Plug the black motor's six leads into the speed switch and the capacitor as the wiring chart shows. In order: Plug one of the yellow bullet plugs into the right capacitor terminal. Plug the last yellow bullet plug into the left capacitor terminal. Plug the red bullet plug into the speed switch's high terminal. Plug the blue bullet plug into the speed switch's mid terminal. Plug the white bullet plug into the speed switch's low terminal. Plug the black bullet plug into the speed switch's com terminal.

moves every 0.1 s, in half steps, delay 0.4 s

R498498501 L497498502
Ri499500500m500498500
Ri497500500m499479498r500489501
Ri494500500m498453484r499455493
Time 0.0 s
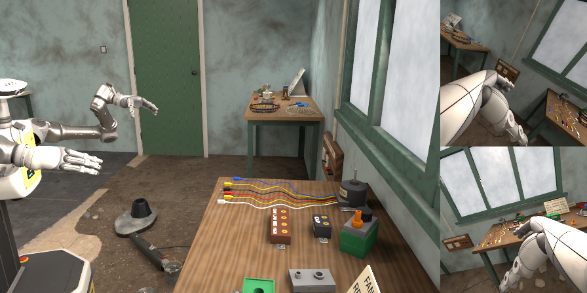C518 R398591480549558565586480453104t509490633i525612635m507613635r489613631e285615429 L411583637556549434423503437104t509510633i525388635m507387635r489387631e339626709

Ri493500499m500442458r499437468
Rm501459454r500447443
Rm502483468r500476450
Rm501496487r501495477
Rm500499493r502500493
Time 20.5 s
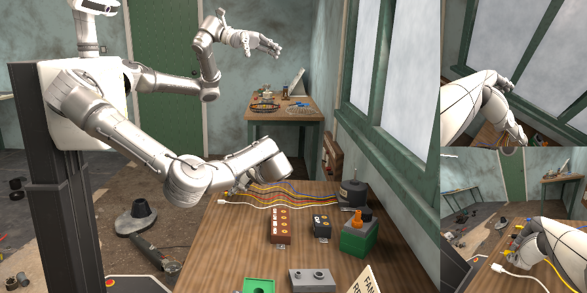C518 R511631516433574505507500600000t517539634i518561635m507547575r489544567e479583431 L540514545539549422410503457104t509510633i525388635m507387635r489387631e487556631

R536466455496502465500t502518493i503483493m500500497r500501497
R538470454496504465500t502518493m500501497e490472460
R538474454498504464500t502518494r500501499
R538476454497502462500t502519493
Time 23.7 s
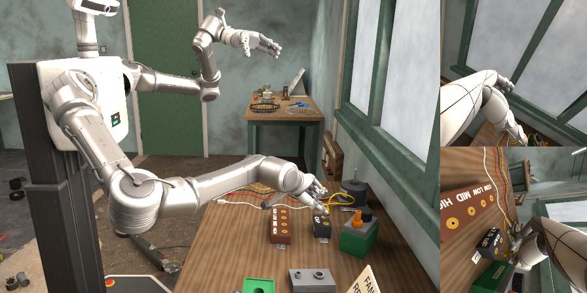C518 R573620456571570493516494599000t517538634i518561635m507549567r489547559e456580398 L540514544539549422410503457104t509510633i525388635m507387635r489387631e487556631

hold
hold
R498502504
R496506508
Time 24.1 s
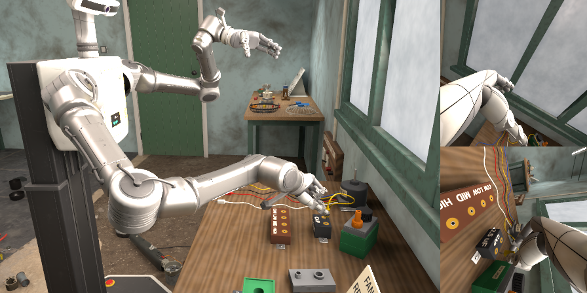C518 R573620456571570493516494599000t517538634i518561635m507549567r489547560e456580398 L540514544539549422410503457104t509510633i525388635m507387635r489387631e487556631

R498508507
R498508504
R498508501
R500508500
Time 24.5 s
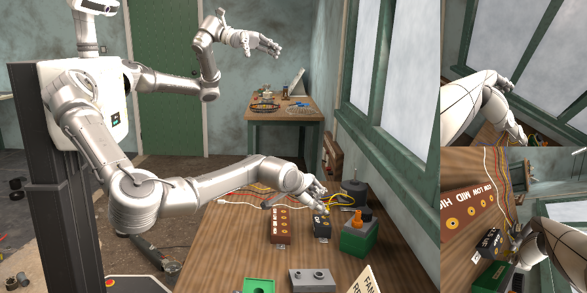C518 R573621456571570493516494599000t517538634i518561635m507549567r489547560e456581398 L540514544539549422410503457104t509510633i525388635m507387635r489387631e487556631

R501508502
R501510502t503520493i502481492
Rt503519493i502482492
Rt504522492i504479491
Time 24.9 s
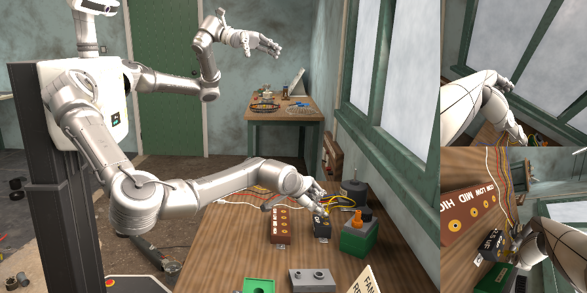C518 R574623457571570493516494599000t517539634i518561635m507549567r489547560e456582399 L540514544539549422410503457104t509510633i525388635m507387635r489387631e487556631

Rt504526489i505475488
Rt505530487i506472486
R498502501t505536482i507467481
R498506501t506539480i508464478
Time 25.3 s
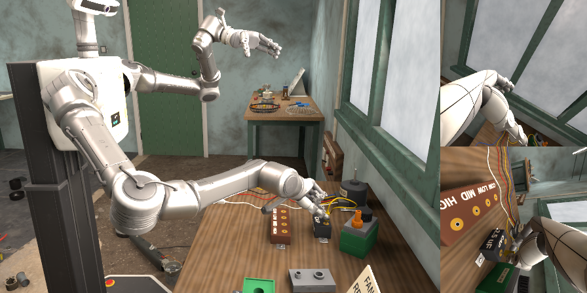C518 R574624457571570493516494599000t517538634i517561635m507549567r489547560e457582400 L540514544539549422410503457104t509510633i525388635m507387635r489387631e487556631

R497512500t506539480
R497516500t506538480
R497516500t506538480
R497518500t506538480
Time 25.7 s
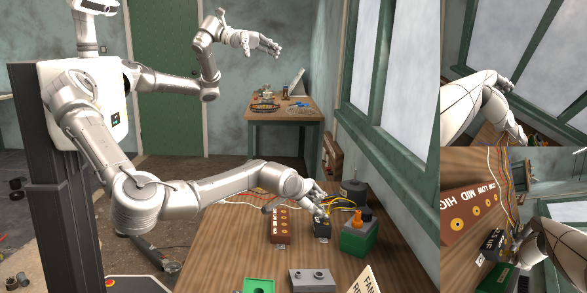C518 R574624457571570493516494599000t517539634i517560635m507549567r489547560e457582400 L540514544539549422410503457104t509510633i525388635m507387635r489387631e487556631

R499520498t506538480
R500516500t506538480i508463478
R497516500t506538480
Rt505538480
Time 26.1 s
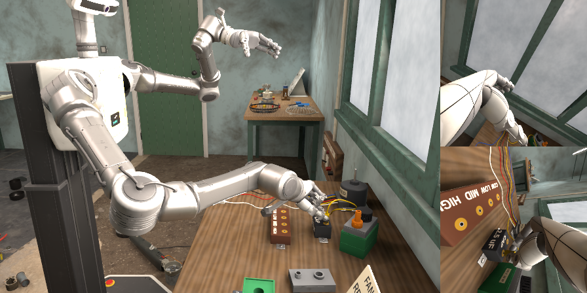C518 R574625457571570493516494599000t517539634i517561635m507549567r489547560e456583400 L540513545539549422410503457104t509510633i525388635m507387635r489387631e487556631

Rt505538480
Rt505538480
Rt505538480
R500514500t505538481
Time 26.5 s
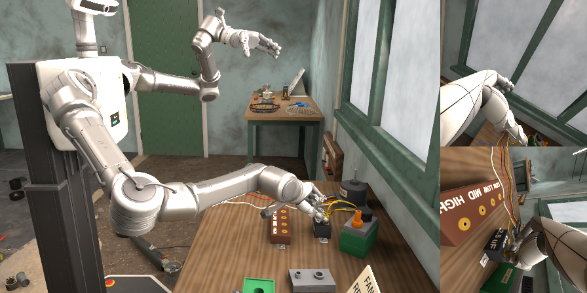C518 R574626456571570493516494599000t517540634i517561635m507549567r489547560e456583400 L540514545539549422410503457104t509510633i525388635m507387635r489387631e487557631

R500510500t505538481
R498504501t505538480
R498500501t505538480
R498498501t505538480
Rt505538480
R498498501t505538481
Rt505538481
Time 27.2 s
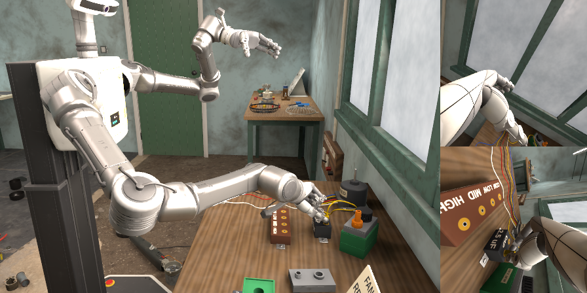C518 R574626457571570493516494599000t517539634i517560635m507549567r489547560e456583400 L540514544539549422410503457104t509510633i525388635m507387635r489387631e487557631

Rt504535482i507466480
Rt503524490i505476489
R498500501t501509497i501491497
Rt500499500i500501500
R498502501
hold
R494500502t500500499i500501500
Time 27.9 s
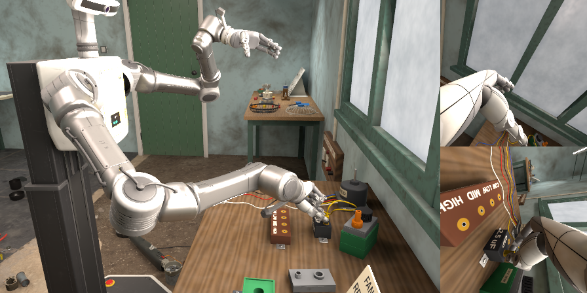C518 R574626457571570493516494599001t517538634i517561635m507549567r489547560e456583400 L540514544539549422410503457104t509510633i525388635m507387635r489387631e487556631

R490494503t500498500i500502500
R479484508t499497500i499504500
R466474515
R450466533500498510500m500498503r500498504
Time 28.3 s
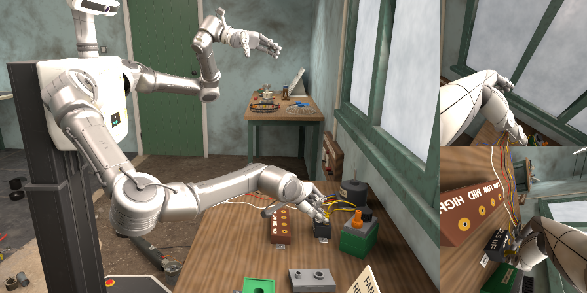C518 R574627457571570493516494599003t516536634i517563635m507549567r489547560e456583400 L540514544539549422410503457104t509510633i525388635m507387635r489387631e487556631

R437460552502498523500i500501500m500499504r500497507
R441462562501498532500i500501500m500500506r500497507
R450472563502496536500m500500504r500499506
R456478565504496539500m500497505r500499504
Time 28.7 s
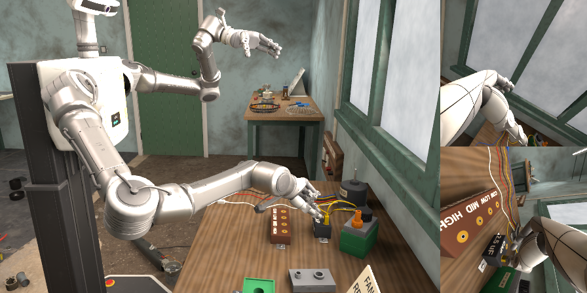C518 R566622460569573493516495599008t516534634i517567635m507549568r489547561e453584398 L540514544539549422410503457104t509510633i525388635m507387635r489387631e487556631

R459482566503496540500m500498505r500500503
R460482567503496540500
R462486569504496539500
R464488569504496539500m500501502
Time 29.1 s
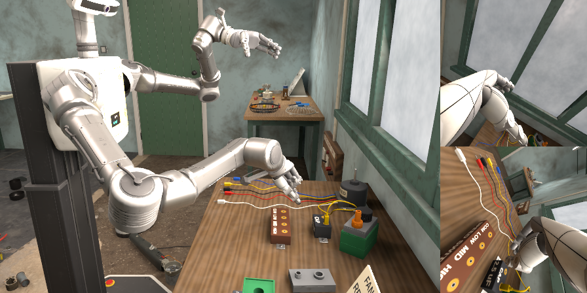C518 R554617474548587496515496599008t516533634i517568635m507547574r489544570e459578399 L540514544539549422410503457104t509510633i525388635m507387635r489387631e487556631

R466490571504498539500
R467494572503498538500m500501502
R468496571503496538500
R468498571503496538500
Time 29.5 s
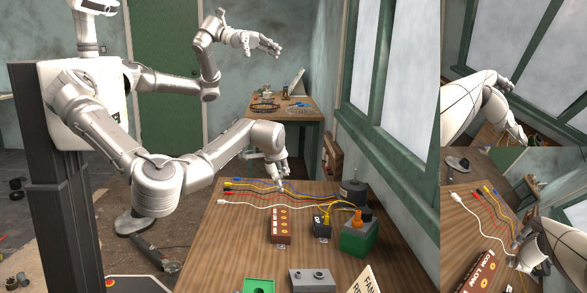C518 R544614491517598500513498599007t516533634i517568635m507546578r489544571e469574407 L540514544539549422410503457104t509510633i525388635m507387635r489387631e487556631

R470500570503498538500
R470502570503498538500
R471506572503496538500
R471510572503496538500
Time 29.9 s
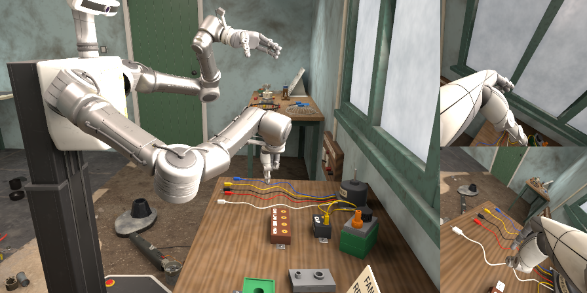C518 R537614505492600501511499599008t516533634i517568635m507547580r489544571e479573419 L540514545539549422410503457104t509510633i525388635m507387635r489387631e487556631

R471512572503498538500
R471514572503498538500
R473518570503498538500
R472528573504498535500
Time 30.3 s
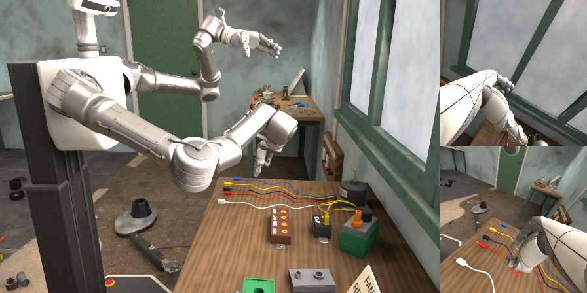C518 R529616523460592503508500600008t516533634i517568635m507547580r489544571e486574434 L540514545539549422410503457104t509510633i525388635m507387635r489387631e487556631

R472536573504498532500
R477540560502498523500
R483540540500500510500
R487532520500500503500
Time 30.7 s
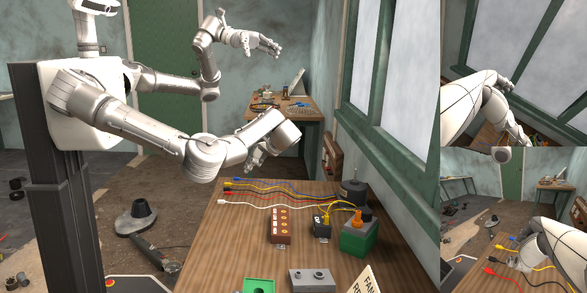C518 R523620537438579504507500600008t516533634i517568635m507547580r489544571e489577453 L540514545539549422410503457104t509510633i525388635m507387635r489387631e487556631

R494522505
R497510500
hold
hold
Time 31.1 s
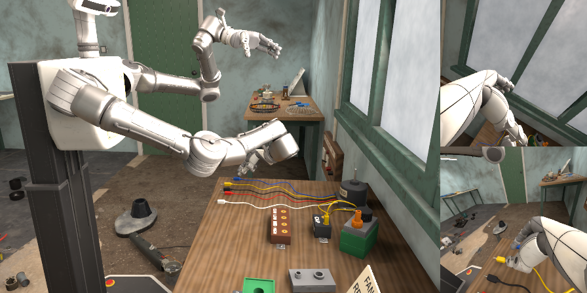C518 R519629547429570504506500600008t516533634i517568635m507547580r489544571e488580466 L540514545539549422410503457104t509510633i525388635m507387635r489387631e487556631

hold
hold
hold
R496496495
hold
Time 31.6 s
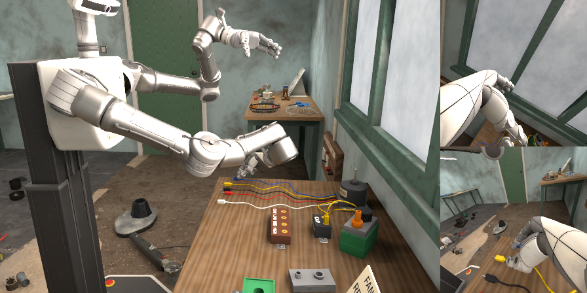C518 R519630547429571504506500600008t516533634i517568635m507547580r489544571e488580467 L540514545539549422410503457104t509510633i525388635m507387635r489387631e487556631

R498498497
hold
hold
R487500500
R473504500
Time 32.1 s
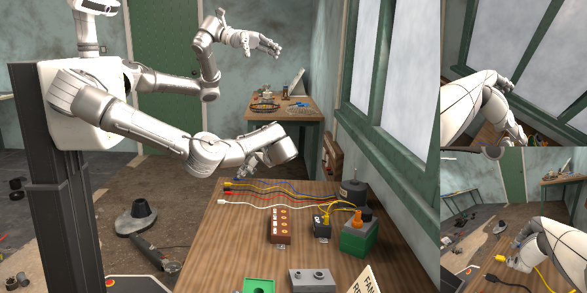C518 R519630547429571504506500600008t516533634i517568635m507547580r489544571e488580467 L540514545539549422410503457104t509510633i525388635m507387635r489387631e487556631

R460514500502502499500e488522474
R453524500e484526472
R464526499500502500500
R480524500
R491518502
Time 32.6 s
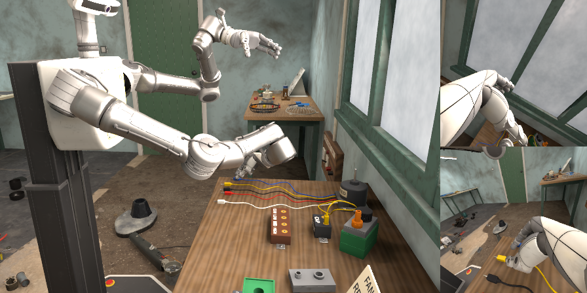C518 R516631547430571504506500600008t516533634i517568635m507547580r489544571e486584463 L540514545539549422410503457104t509510633i525388635m507387635r489387631e487556631

R496512501
R496506498
R498502497
hold
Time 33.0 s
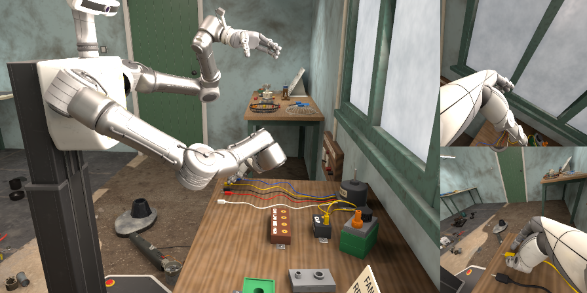C518 R510637548430571505507500600008t516533634i517568635m507547580r489544571e483588460 L540514545539549422410503457104t509510633i525388635m507387635r489387631e487556631

hold
hold
R496500498t500502500i500497500
Rt500504500i500496500
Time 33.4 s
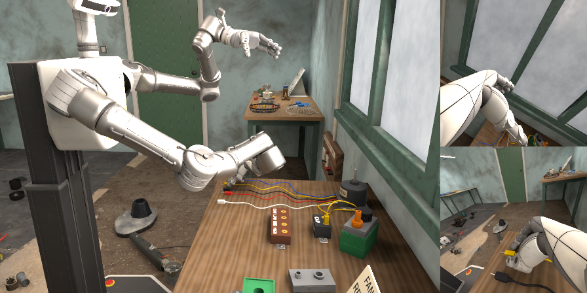C518 R510638548430571505507500600007t516534634i517568635m507547580r489544571e483588461 L540514545539549422410503457104t509510633i525388635m507387635r489387631e487556631

Ri500496500
Rt501504500i501495500
Rt501504500i501495500
Rt500502500i500497500
Rt501514495i502486494m500500499r500500499
Rt503529487i505472486m500500496r500500497
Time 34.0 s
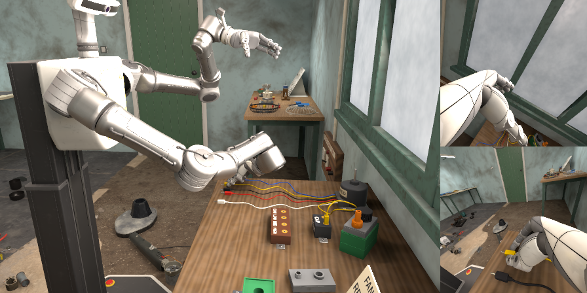C518 R510638548430571505507500600003t516536634i517564635m507547580r489544571e483588461 L540514545539549422410503457104t509510633i525388635m507387635r489387631e487556631

R496494498t505540479i508463478
R498486497t504536482i507467481m500500497r500500497
R504470489500500497500t503527488i505474487m500500497r500500497
R510454480500500493500t501519493i503481492m500500497r500500497
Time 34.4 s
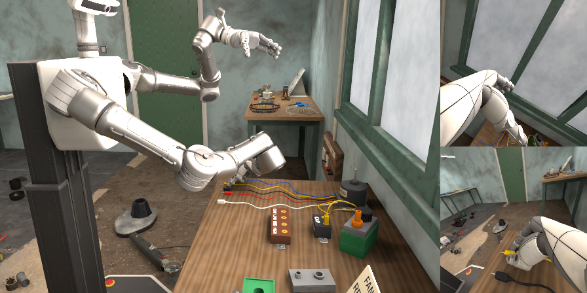C518 R510638548430571505507500600000t517538634i517561635m507547579r489544570e483588461 L540514545539549422410503457104t509510633i525388635m507387635r489387631e487556631

R524444462500502483500t501516494i503484493m500500497r500500497
R533442448500502473500t502519493i504482492m500500497r500501497
R536448441498502467500t501518494i503482493m500500497r500501497
R536456441496502465500t502521492i503479491m500500497r500501497
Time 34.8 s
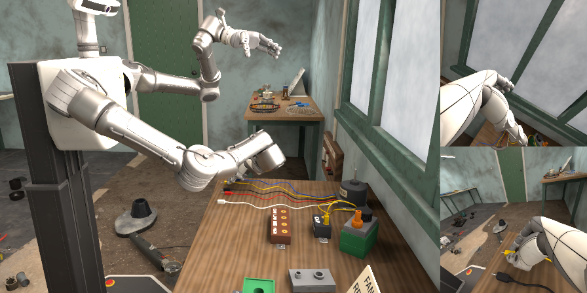C518 R511633546432573505507500600000t517539634i517561635m507547574r489544566e484586457 L540514545539549422410503457104t509510633i525388635m507387635r489387631e487556631

R536462441498502464500t503525489i503475488m500500497
R537466440498502464500t503529487i504472485m500501497r500501498
R537472440496504465500t504532484i503468482r500502499e494472442
R539474438496504465500t505535482i507465480e491474444
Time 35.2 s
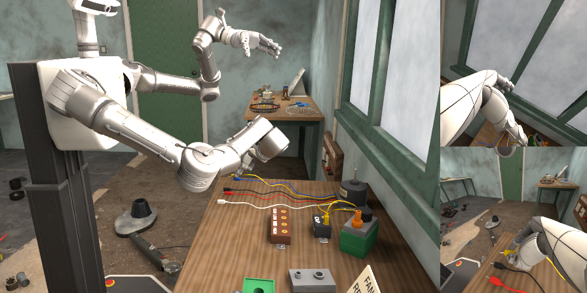C518 R519623535448586505509500600000t517539634i518561635m507547571r489545563e485580442 L540514545539549422410503457104t509510633i525388635m507387635r489387631e487556631

R539476438497502462500t503529487i505471486r500501499
R539478438497502462500t502521492i503479491m500501498
R536482438496502465500t502516494i503483493m500501499
R539484438496502465500t502516494
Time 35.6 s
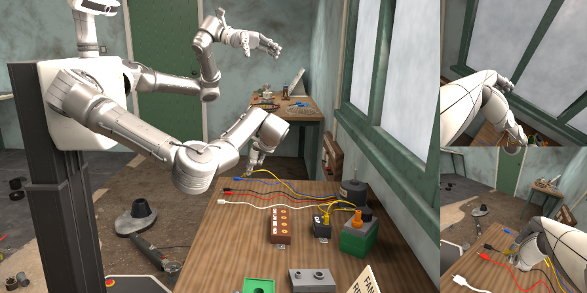C518 R529617522474596504511499599000t517540633i518561635m507548568r489546560e483574428 L540514545539549422410503457104t509510633i525388635m507387635r489387631e487556631

R539486438497502462500t502516494
R539488438497502462500t502516494m500499501
R540492437498504464500t503520492i502479490r500500501
R542494439497504462500t503519493i502480491
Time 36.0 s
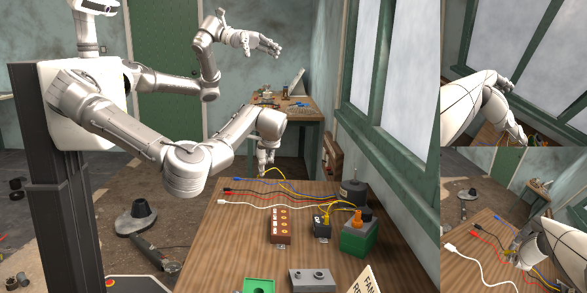C518 R539613508501600501513499599000t517539633i520562635m507549566r489547559e478572417 L540514545539549422410503457104t509510633i525388635m507387635r489387631e487556631

R542496439495502464500t503521492i503479491
R542498439495502464500t504525490i505476489
R542502439497504462500t504523491i502476489
R543506438497504462500t504524490i501475488
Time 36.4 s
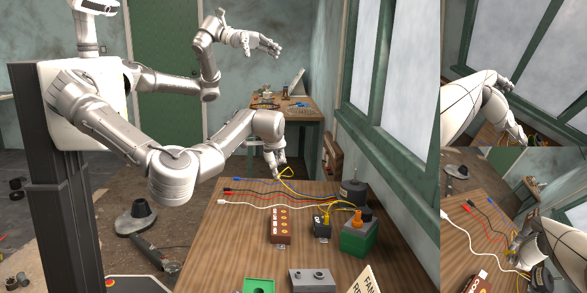C518 R551610493532595498515497599000t517539633i518561635m507548567r489547560e471573408 L540514545539549422410503457104t509510633i525388635m507387635r489387631e487556631

R548514437498502464500t505529487i506472486
R549520438498502467500t505532484i506469483
R544526445498502477500t506536482i508466480
R536528458498502487500t506537481i508464479
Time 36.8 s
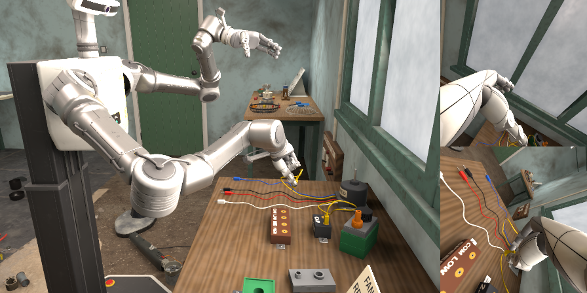C518 R560610481554584495515496599000t517539633i517561635m507548567r489547560e463577402 L540514545539549422410503457104t509510633i525388635m507387635r489387631e487556631

R525528474t505534483i507466481
R513524488t505535482i507466480
R505516496t505529487i506472486r500500499
R500508500t504521492i504479491m500501499
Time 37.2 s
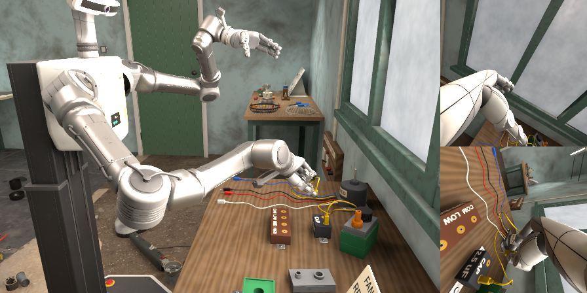C518 R571615468570571493515494599000t517540633i517561635m507548567r489547560e460580401 L540514544539549422410503457104t509510633i525388635m507387635r489387631e487556631

Rt503516494i503483493
hold
Rm500500501
hold
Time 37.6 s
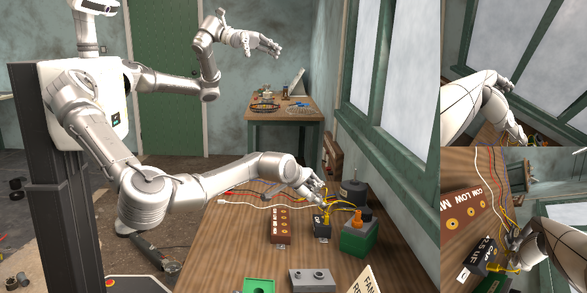C518 R575620465571571493516494599000t517539633i517561635m507549567r489547560e460580402 L540514544539549422410503457104t509510633i525388635m507387635r489387631e487556631

hold
hold
R497498502
R498498504
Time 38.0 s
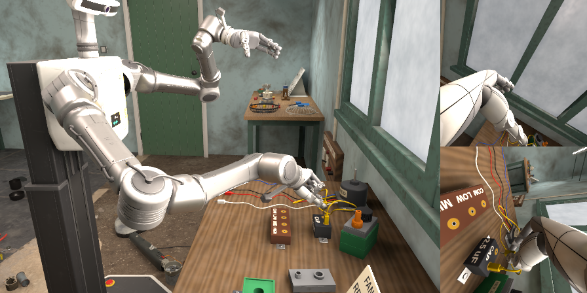C518 R575620465571571493516494599000t517539633i518561635m507549567r489547559e460580402 L540514544539549422410503457104t509510633i525388635m507387635r489387631e487556631

hold
hold
hold
R498508501
R497516502
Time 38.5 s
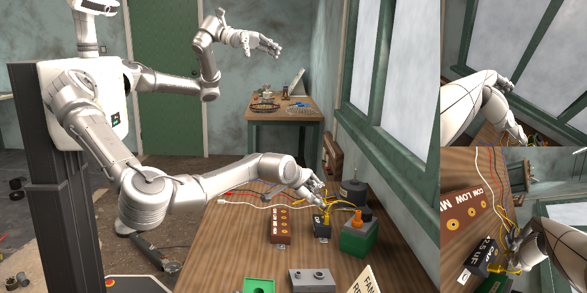C518 R575620465570571493516494599000t517539633i518561635m507549567r489547559e460581402 L540514544539549422410503457104t509510633i525388635m507387635r489387631e487556631

R498516501
R500510500
R501506502
R501508502t503519493i503481492r500500501
R501504502t503517494i503482493
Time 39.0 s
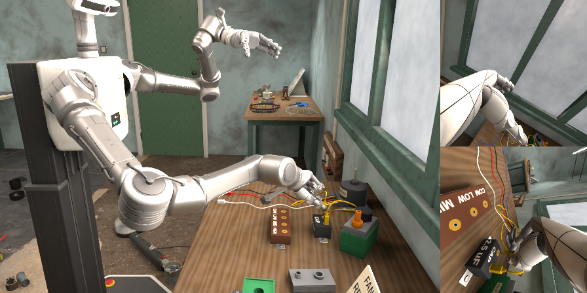C518 R575622466570571493516494599000t517539633i518561635m507549567r489547559e460582403 L540514544539549422410503457104t509510633i525388635m507387635r489387631e487556631

Rt503519493i503481492
Rt504523491i504477490
Rt504527489i505474487
R498502501t505532485i507468483
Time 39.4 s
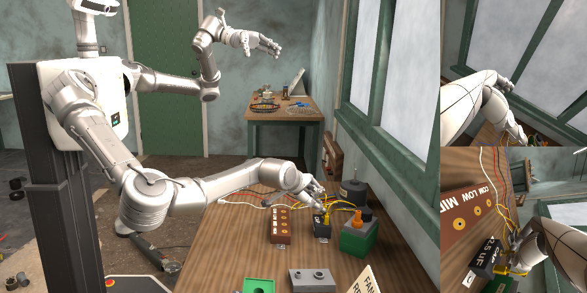C518 R575624466571570493516494599000t517539633i517561635m507549567r489547560e460582403 L540514544539549422410503457104t509510633i525388635m507387635r489387631e487556631

R497508500t506535482i506465479
R497514500t506537481i507464478
R497518500t506536481
R499516498t506536481i508464479
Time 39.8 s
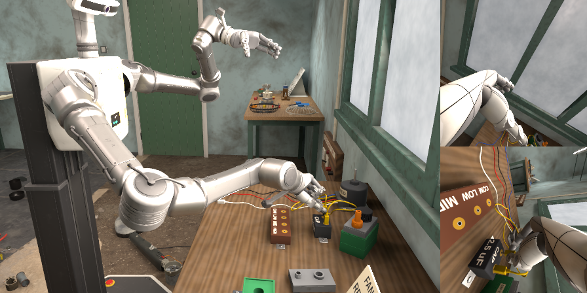C518 R576624466571570493516494599000t517540633i519561635m507549567r489547560e461582403 L540514545539549422410503457104t509510633i525388635m507387635r489387631e487556631

R497518500t506536481
R497520500t506536481
R499522498t506536481
Rt506536481
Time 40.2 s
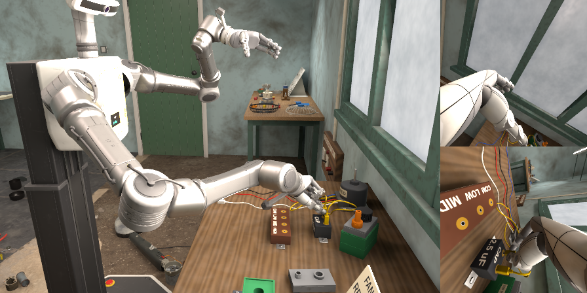C518 R575625465571570493516494599000t517540633i517561635m507549567r489547560e460583404 L540514545539549422410503457104t509510633i525388635m507387635r489387631e487556631

Rt505536481
Rt505536481
R497514500t505536481
Rt505536481
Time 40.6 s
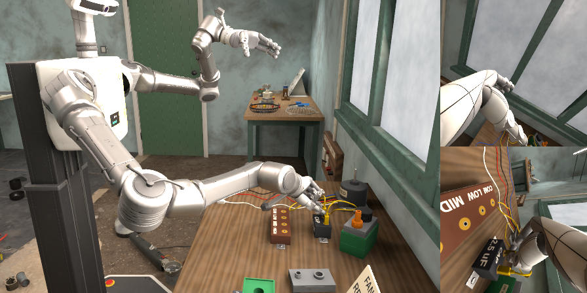C518 R575626465571570493516494599000t517540633i517561635m507549567r489547560e460584404 L540513545539549422410503457104t509510633i525388635m507387635r489387631e487557631

Rt505536481
R497510500t505536481
R497504500t505536481
R497502500t505536481
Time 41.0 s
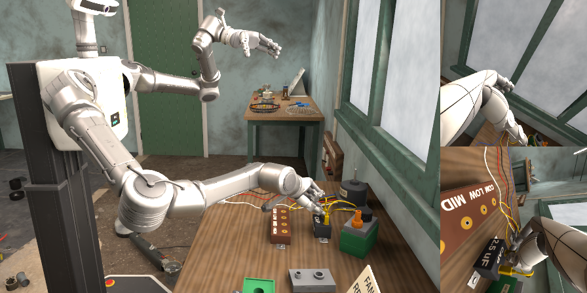C518 R575627465571570493516494599000t517540633i517561635m507549567r489547560e460584404 L540514545539549422410503457104t509510633i525388635m507387635r489387631e487557631

R498498501t505536481
Rt505536481
Rt505536481
Rt504533484i507467482
Rt504532484i507468482
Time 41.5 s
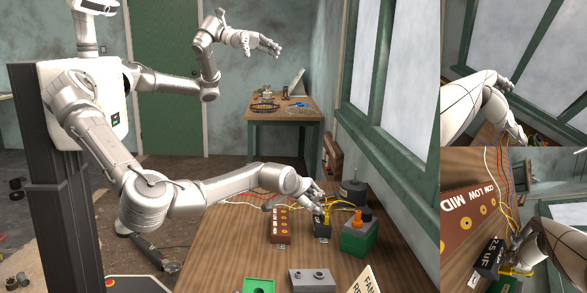C518 R575627465571570493516494599000t517540633i517561635m507549567r489547560e460583404 L540514545539549422410503457104t509510633i525388635m507387635r489387631e487556631

Rt502522491i504478490r500500499
Rt500508498i501492498r500500499
R498502501t500499500i499500500r500500501
R498504501i499500500r500500501
R498504501i500500499
R496500501t500500499i500500499
R490494503t500498499i500502499
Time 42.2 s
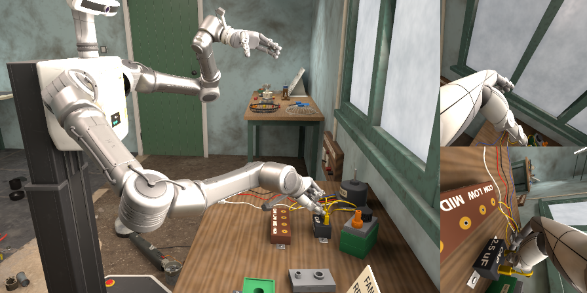C518 R575626465571570493516494599001t517539634i518562635m507549568r489547560e460583404 L540514544539549422410503457104t509510633i525388635m507387635r489387631e487556631

R479484506t500497500i500503500
R466474511501500502500
R451466522502500513500m500500502r500498503
R443462530504498525500t500499501m500498507r500497506
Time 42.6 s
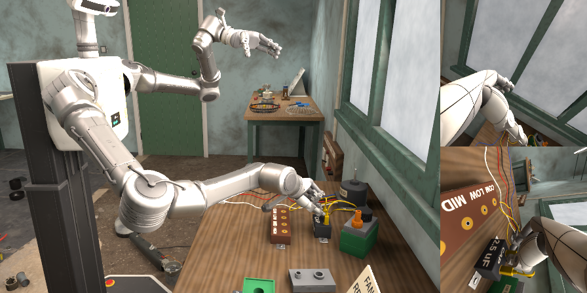C518 R575627465570571493516494599003t516537633i517564635m507549568r489547561e460584404 L540514544539549422410503457104t509510633i525388635m507387635r489387631e487556631

R445466536505498534500i499501501m500496507r500497507
R453472538505498536500m499500505r500499506
R459476538503498538500m499501504r500500504
R458480541504500539500m499501505r500500503
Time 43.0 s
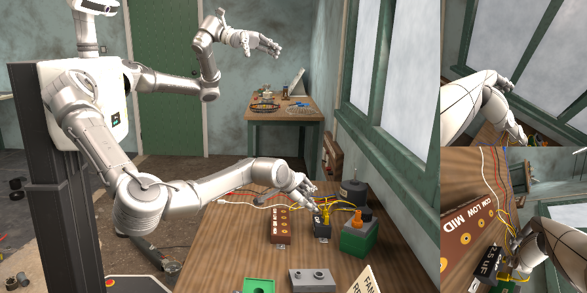C518 R565621470564577494516494599007t516534634i517566635m507548570r489545564e458581400 L540514544539549422410503457104t509510633i525388635m507387635r489387631e487556631

R458482544504500539500m500499504
R461484544506498538500m500500502
R462486546506498538500m500500501
R465490546506498538500
